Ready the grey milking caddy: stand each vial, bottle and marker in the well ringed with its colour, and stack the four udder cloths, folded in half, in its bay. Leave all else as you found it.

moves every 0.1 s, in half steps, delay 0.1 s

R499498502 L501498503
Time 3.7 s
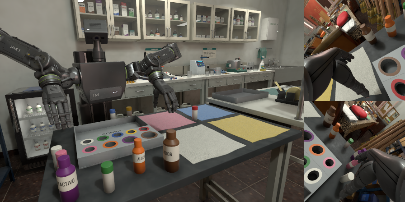C513 R427545379500600500560500420080t513490603i518589604m503590605r489590602l476588586e346474422 L509548417500600500440500580080t513510603i518411604m503410605r489410602l476412586e527491504

R499494502 L501494503
R501482503e503484497 L499482502e501484498
R500464504e503464497 L499464502e499466497
R500446504e503448499 L498446504e501450498
R498434504e502442501 L500434504e500442500
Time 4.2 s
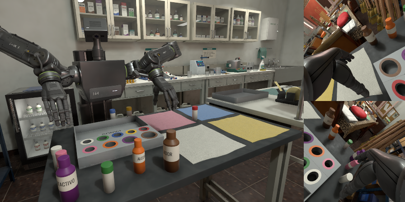C513 R427541379500600500560500420080t513490603i518589604m503590605r489590602l476588586e346472423 L509544417500600500440500580080t513510603i518411604m503410605r489410602l476412586e527489504

R499430502e501440503 L500432504e500442500
R499436502e502442501 L501438503e498444499
R501442503e503444499 L499444502e499446497
R501444503e503446497 L499444502e499446497
R501444503e503446497 L499444502e501448498
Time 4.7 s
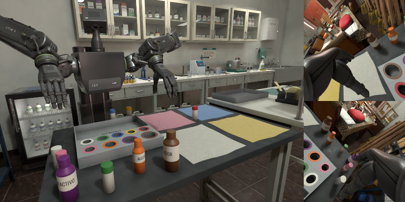C513 R427528379500600500560500420080t513490603i518589604m503590605r489590602l476588586e346460423 L509531417500600500440500580080t513510603i518411604m503410605r489410602l476412586e527476504

R499448502e503446497 L501450503e501450498
R498460504e505450493 L500462504e502456496
hold
hold
hold
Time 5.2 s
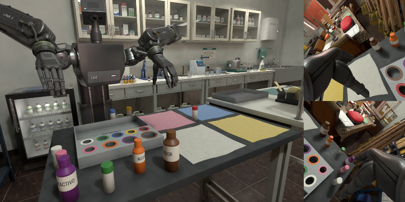C513 R427520380500600500560500420080t513490603i518589604m503590605r489590602l476588586e346450423 L509523417500600500440500580080t513510603i518411604m503410605r489410602l476412586e527466504

hold
hold
hold
R497496501
R487494494498504499500
R469490482496508498500
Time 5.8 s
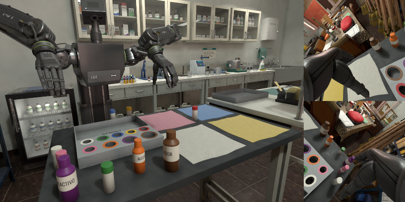C513 R427520379500600500560500420080t513490603i518589604m503590605r489590602l476588586e346449422 L509523417500600500440500580080t513510603i518411604m503410605r489410602l476412586e528466504

R444488469495514498500
R420486458493520497500
R401490452493526495500
R389498453496528494500 L499498502
R388512457499528493500e426568529
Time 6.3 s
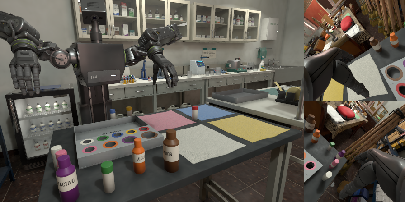C513 R413518371503600496549495413080t513490603i518589604m503590605r489590602l476588586e336455426 L509523417500600500440500580080t513510603i518411604m503410605r489410602l476412586e528466504

R399530466501526492500e430584524
R418548477506520492500e442602512 L501498503
R449564486508514492500e458616497
R485574495511506494500e476628481
R523576503511496496500e498628464
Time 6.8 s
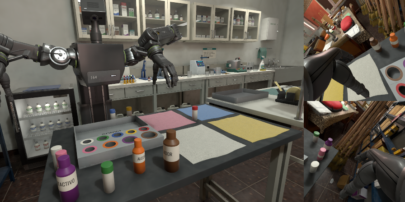C513 R395526365510600499535495406080t513490603i518589604m503590605r489590602l476588586e321472431 L509523417500600500440500580080t513510603i518411604m503410605r489410602l476412586e527466504

R555570509509486500500e521616452
R579558513505478504500e538600444
R593544517501476507500e553584440
R599528520499474508500e559558441
R594514520493474510500e564538445
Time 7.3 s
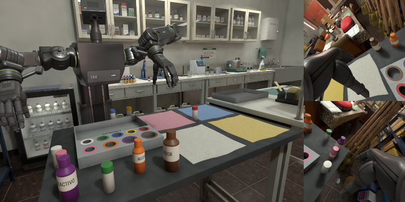C513 R408540367509599505545501411080t513490603i518589604m503590605r489590602l476588586e325495422 L509523417500600500440500580080t513510603i518411604m503410605r489410602l476412586e528466504

R584504518491474511500e559518452
R568498515491478511500e553508460
R550496511492484508500e542504470
R532494507496490505500e526498481
Re516500489
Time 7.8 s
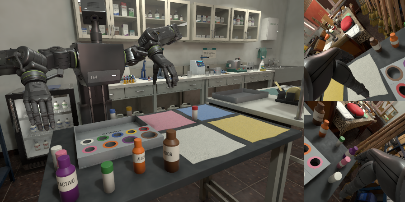C513 R423541369501600501559500419080t513490603i518589604m503590605r489590602l476588586e336500413 L509523417500600500440500580080t513510603i518411604m503410605r489410602l476412586e527466504

hold
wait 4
R500498504
R499496506
hold
hold
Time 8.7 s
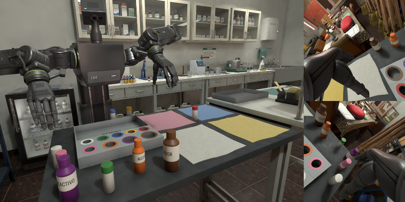C513 R424540369500600500560500420080t513490603i518589604m503590605r489590602l476588586e338500412 L509523417500600500440500580080t513510603i518411604m503410605r489410602l476412586e527466504

R501498503
hold
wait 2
Ri501500500r500493501l500499501
Rm501500500r500468497l501483506
Ri502500500m502500500r501447475l505456499
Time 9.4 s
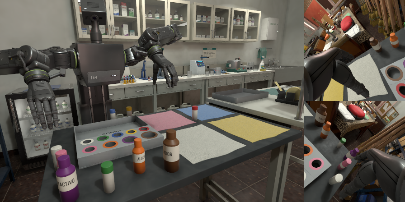C513 R424540370500600500560500420080t513490603i518589604m503590605r489585603l476587586e338500412 L509523417500600500440500580080t513510603i518411604m503410605r489410602l476412586e527466504

Rr502455458l506448476
Rr501477462l504465460
Rr501496479l501489469
Rr500499494l500501486
Rr500500498l500500496
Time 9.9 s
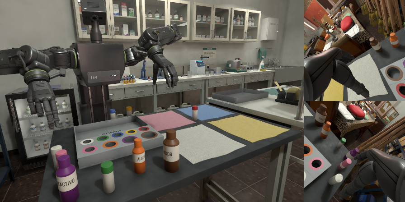C513 R424540370500600500560500420080t513489603i520589604m505590605r491534560l482533554e338500412 L509523417500600500440500580080t513510603i518411604m503410605r489410602l476412586e527466504

Rr500500496l501500497
Rr501500498l500500498 Li501500500r500507501l500501501
Rr500500498 Lm501500500r500532497l501517506
Rl500500499 Li502500500m502500500r501553476l505544499
Lr502546460l506552476
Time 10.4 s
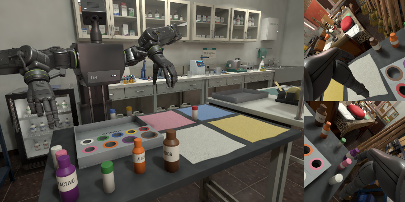C513 R424540370500600500560500420080t513489603i520589604m505590605r492533556l482533551e338500412 L509523417500600500440500580080t513510603i519411604m504410605r490432602l477423590e527466504

Lr501523459l504535460
Lr501504476l501511469
Ll500500484
Lr500499497l501500497
Rt500505501i500492501m500494500 L502500505t500495501i500508501m500506500r500500498l501500497
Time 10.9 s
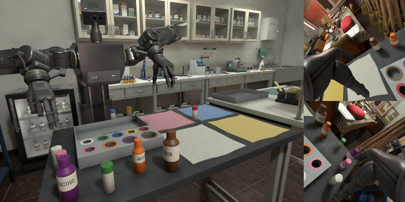C513 R424540370500600500560500420080t513489603i520589604m505590605r491533556l482533550e338500412 L509523417500600500440500580080t513511603i520411604m505410605r492466557l482467552e527466504

R501502503t500511501i500486501m500489500 L506500511t500489501i500513501m500511500r500500499
R501506503t500511501i500486501m500488500 L513502519t500492501i500507501m500512500
R501508503t500512500i500489500m500488500 L520504529t500495500i500504500m500505500
R501512503t500512500i500491500m500488500 L528508536t500495500i500503500m500504500
R501514503t500510500i500497500m500493500 L533510545t500490501i500505500m500503500r500500499l500500499
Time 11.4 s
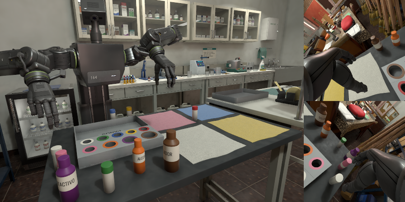C513 R424541369500600501560500420057t513504605i520572606m505575605r491533556l482533550e338500412 L511523420500600500440500580066t513501604i520422606m505422605r492466555l482467550e529467506

R499518502t500505500i500496500m500495500 L540512553t500498500i500501500m500502500r500501500l499500500e525506553
R499522502t500503500r500501499 L548512560t500492500i500503500m500505500r500500499l500500499e526506564
R499526502t501513499i500492499m500493499r500501498l500500499 L553514567t500502500i500499500m501500500r500500501l500500501
R499526502t500503500i500498500m500498500r500501500l501500500 L554516572t500502500m500499500l501500500
R501526503499500502500t500498500i500501500 L555516573
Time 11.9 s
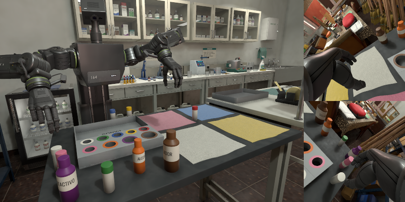C513 R424546369500600501560500420035t513517604i520564605m505565605r491534555l482533549e338501412 L520526431500600500440500580056t513494605i520425606m506426605r492466555l482467550e534468518

R500526500r500500501l500500501 L554516570500500500500
R500526500i500502500m500501500 L554516570
R500526500t500499500 L554516570e512522577
R499526502498500499500 L554516572e507522578
R499528502 L554514570e505524579
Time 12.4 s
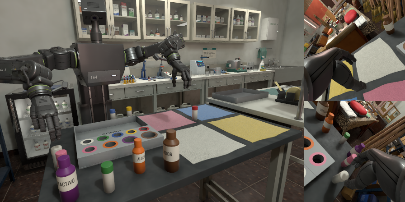C513 R424552369500600500560500420042t513512604i520566605m505566605r491534556l482533550e338503412 L532530445500600500440500580059t513496605i520424606m505424605r492466556l482467550e539474535

R499528502 L554516570e501526577
R499526502 L554516570
R499526502 L554516570
R499526502 L554516572
R499526502 L552514567
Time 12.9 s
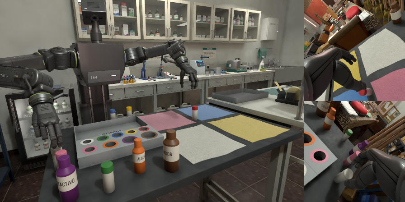C513 R424558369500600500560500420042t513512604i520566605m505566605r491534556l482533550e338504412 L543533460500600500440500580059t513496605i520424606m505424605r492466556l482467550e539479552

R499522502 L546512560
R499518502 L537510549
R499516502 L530508542
R499512502 L521506531
R499508502 L516504523
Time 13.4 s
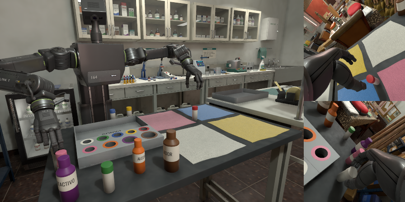C513 R424562369500600500560500420042t513512604i520566605m505566605r491534556l482533550e339506412 L552536471500600500440500580059t513496605i520424606m505424605r492466556l482467550e536486565

R497504501 L509502515
L505500509
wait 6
R498500499 L497498503
hold
hold
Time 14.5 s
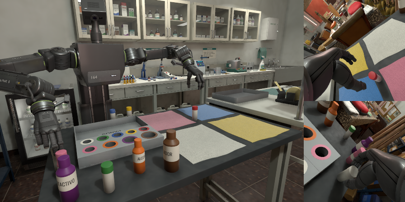C513 R424563369500600500560500420042t513512604i520566605m505566605r491534556l482533550e339506412 L554536473500600500440500580059t513496605i520424606m505424605r492466556l482467550e535487568

R499498502
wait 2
Rt500505500i500495500m500495500
hold
Rt500505500i500495500m500495500
Rt500504500i500495500m500495500
Rt500504500i500495500m500495500
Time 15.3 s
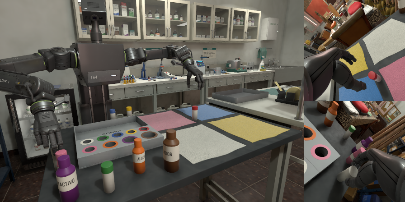C513 R424563369500600500560500420032t513516605i520562605m505562605r491534556l482533550e339506412 L554536473500600500440500580059t513496605i520424606m505424605r492466556l482467550e535487568

Rt500504500i500495500m500495500
Rt500504500i500494500m500495500
Rt500501500i500498500m500499500
Rt500508498i500497499m500497499r500500499l501500499
Rt501515496i499495498m500495497r500500497l501500498
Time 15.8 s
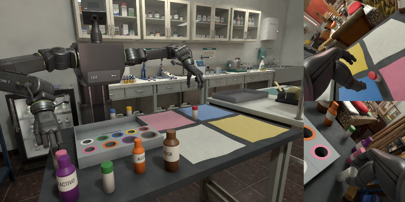C513 R424563369500600500560500420025t513518605i520556606m505557606r491534556l482533550e339506412 L554536473500600500440500580059t513496605i520424606m505424605r492466556l482467550e535487568

Rt501520494i499492497m500492496
Rt501518495i499491497l501500498
Ri499490497m500490497r500500498l500500498
Rr500500498
Rt502518495r500500498l500500498
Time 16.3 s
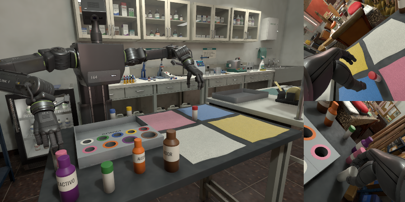C513 R424563369500600500560500420023t513521604i520556605m506557605r492534553l483533548e339506412 L554536473500600500440500580059t513496605i520424606m505424605r492466556l482467550e535487568

hold
Rr500500498l500501498
hold
hold
R499492502r500501498l500501498
R499484502
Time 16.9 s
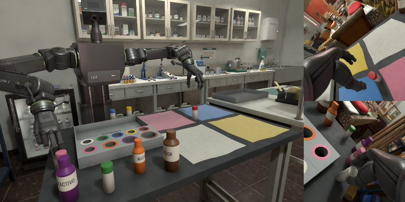C513 R424563369500600500560500420023t513521604i521556605m506556605r492534550l482534545e339506412 L554536473500600500440500580059t513496605i520424606m505424605r492466556l482467550e535487568

R499474502
R499466502
R497454501t502518495r500501499
R498446504
R505440513
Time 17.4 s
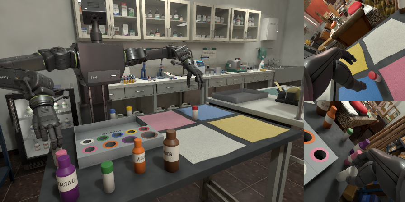C513 R424558369500600500560500420023t513521604i521556605m506556605r492535548l482535543e338505412 L554536473500600500440500580059t513496605i520424606m505424605r492466556l482467550e535487568

R512442527
R519458546
R525476561
R530490570
R531496573
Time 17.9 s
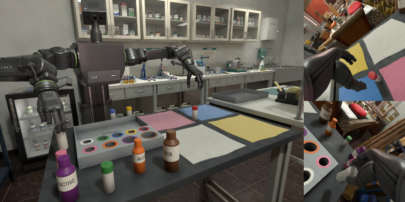C513 R427548375500600499560499420023t514521604i521556605m506556605r492535547l482535543e339503411 L554536473500600500440500580059t513496605i520424606m505424605r492466556l482467550e535487568

R533498574
R531500573
R529502568e531510485
R523504556e530508487
R516510542e522506490
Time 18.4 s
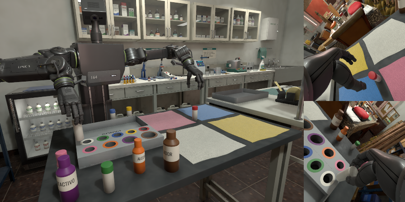C513 R434548390500600499560499420023t514521604i521556605m506556605r492535547l482535543e343505409 L554536473500600500440500580059t513496605i520424606m505424605r492466556l482467550e535487568

R511518529
R505520518
R501516507
R499510502
hold
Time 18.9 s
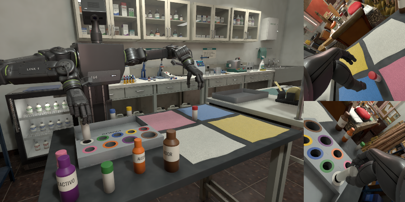C513 R437551396500600500560500420023t514521604i521556605m506556605r492535547l482535543e346507408 L554536473500600500440500580059t513496605i520424606m505424605r492466556l482467550e535487568

hold
hold
hold
R497500501501500503500
R498502499
R500504500502500505500
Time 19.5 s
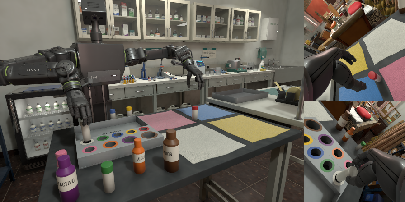C513 R437552396499600500560500420023t514521604i521556605m506556605r492535547l482535543e346507408 L554536473500600500440500580059t513496605i520424606m505424605r492466556l482467550e535487568

R500504500
R500506500
R500508500
R499512502
R497512501
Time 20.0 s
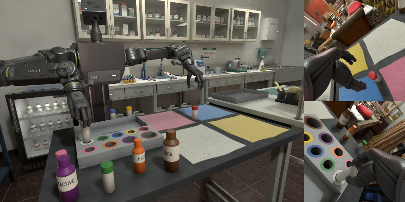C513 R437554395497600501560502420023t514521604i521556605m506556605r492535547l482535543e347508407 L554536473500600500440500580059t513496605i520424606m505424605r492466556l482467550e535487568

R497512501
R497512501
R499512502
R499512502
R497512501
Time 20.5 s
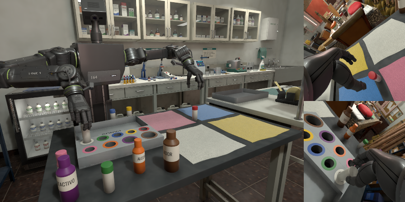C513 R437556395497600501560502420023t514521604i521556605m506556605r492535547l482535543e347509407 L554536473500600500440500580059t513496605i520424606m505424605r492466556l482467550e535487568

R497512501
R497512501
R499512502
R499514502
R499514502
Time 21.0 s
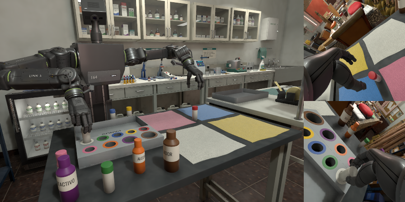C513 R437559395497600501560502420023t514521604i521556605m506556605r492535547l482535543e347510408 L554536473500600500440500580059t513496605i520424606m505424605r492466556l482467550e535487568

R497514501
R497512501
R498512499
R500512500
hold
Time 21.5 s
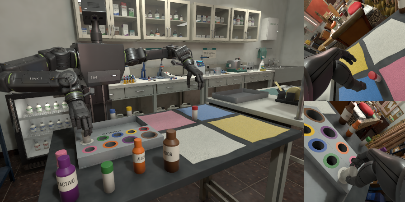C513 R437562395497600501560502420023t514521604i521556605m506556605r492535547l482535543e348511408 L554536473500600500440500580059t513496605i520424606m505424605r492466556l482467550e535487568

R499498502
R497498501
hold
hold
hold
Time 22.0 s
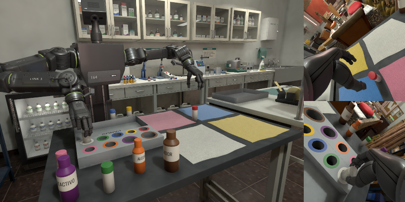C513 R437562395497600501560502420023t514520604i521556605m506556605r492535547l482535543e348511408 L554536473500600500440500580059t513496605i520424606m505424605r492466556l482467550e535487568

Rt503519495i498491498r500501500
Rt503518495i498492498
Rt501509498i499496499m499496498
Rt499500500i501500500m500501500r500499500
Rt499499500i501501500
Rt499498500i500501500m501502500
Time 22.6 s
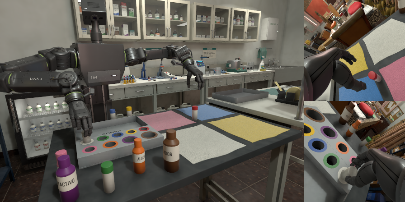C513 R437562395497600501560502420024t515520605i520557605m505557605r492536547l482535543e348511408 L554536473500600500440500580059t513496605i520424606m505424605r492466556l482467550e535487568

Rt499498500i500502500m500502500
Rt499497500i500503500m500503500
Rt499493500i500508500m500508500r500499502l500500501
Rt499495500r500499505l500498504
Ri499505500l500499503
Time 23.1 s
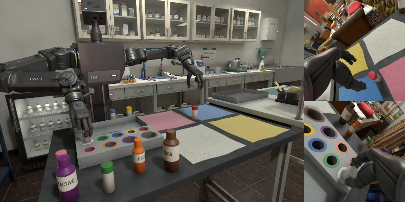C513 R437562395497600501560502420037t513514605i521563605m506563605r492535548l482535543e348511408 L554536473500600500440500580059t513496605i520424606m505424605r492466556l482467550e535487568

Ri499502500m499502500l501498503
Rr500500502l501499503
hold
Rr500500502
Rl500500501
Rr500500502l500500501
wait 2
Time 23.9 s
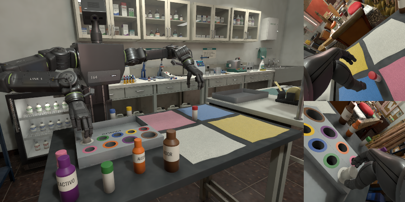C513 R437562395497600501560502420042t513512605i520566605m505567605r492534555l482532549e348511408 L554536473500600500440500580059t513496605i520424606m505424605r492466556l482467550e535487568

hold
R499494502
R499486502
R499472502
R498460499
R504450491
R513444480
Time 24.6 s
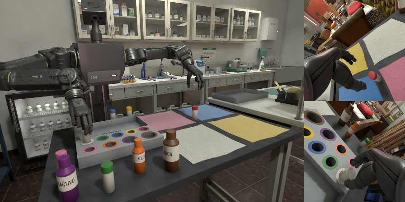C513 R437559395497600501560502420042t513512605i520566605m505567605r492534555l482532550e348510408 L554536473500600500440500580059t513496605i520424606m505424605r492466556l482467550e535487568

R527452459
R541470437
R551484420
R556494413499500497500
R557496411e561502481
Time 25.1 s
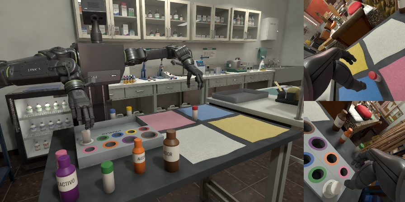C513 R443551386497600501560503420042t513512605i520566605m505567605r492534555l482532550e354509405 L554536473500600500440500580059t513496605i520424606m505424605r492466556l482467550e535487568

R557498411
R557498411
R557500411
R557500410
R557500410497502497500
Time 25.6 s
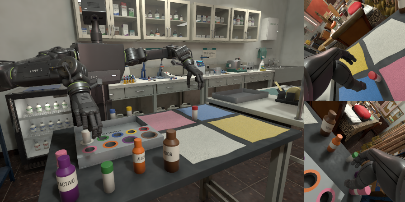C513 R455550367498600502560503420042t513512605i520566605m505567605r492534555l482532550e368509401 L554536473500600500440500580059t513496605i520424606m505424605r492466556l482467550e535487568

R557504411
R554510412
R544528430
R530546452496500498500
R516554474
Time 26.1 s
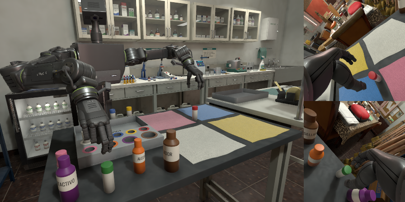C513 R467552349499600502560502420042t513512605i520566605m505567605r492534555l482532550e386510400 L554536473500600500440500580059t513496605i520424606m505424605r492466556l482467550e535487568

R505554489e521520507
R499546497e508514506
R497534501
R497520501
hold
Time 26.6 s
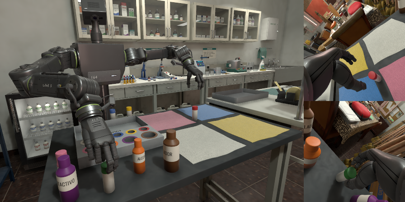C513 R470562345499600500560501420042t513512605i520566605m505567605r492534555l482532550e390513401 L554536473500600500440500580059t513496605i520424606m505424605r492466556l482467550e535487568

hold
hold
Rt500501500i500499500m500499500
Rt500505500i500495500m500495500
hold
Rt500505500i500495500m500495500
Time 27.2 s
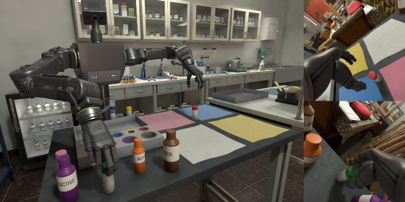C513 R470563345499600500560501420037t513514605i520563606m505564605r492534555l482532550e390514402 L554536473500600500440500580059t513496605i520424606m505424605r492466556l482467550e535487568

Rt500505500i500495500m500495500
Rt500505500i500494500m500495500
Rt500505500i500494500m500495500
Rt499500500i500496500m500495500
Rt500505499i500497499m500498499
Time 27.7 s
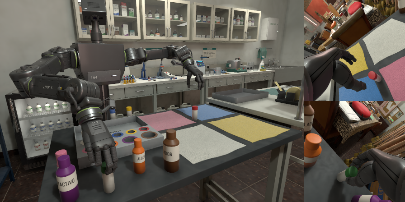C513 R470563345499600500560501420025t513519605i520557606m505557606r492534555l482532550e390514402 L554536473500600500440500580059t513496605i520424606m505424605r492466556l482467550e535487568

Rt501513497i499495498m500496498r500500498l500501499
Rt502521494i499493497m500494497l501500498
Ri499492497m500493497r500500497
Ri499490497m500491497l501500498
Rr500500498l500500498
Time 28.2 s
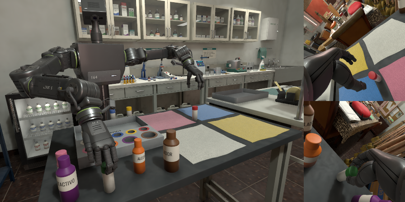C513 R470563345499600500560501420023t513521604i521556605m505557605r492534553l483533547e390514402 L554536473500600500440500580059t513496605i520424606m505424605r492466556l482467550e535487568

Ri498490498r500500498l500500498
Rr500500498l500500498
hold
Rr500500498l500501498
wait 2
R497490501r499501498l500501499
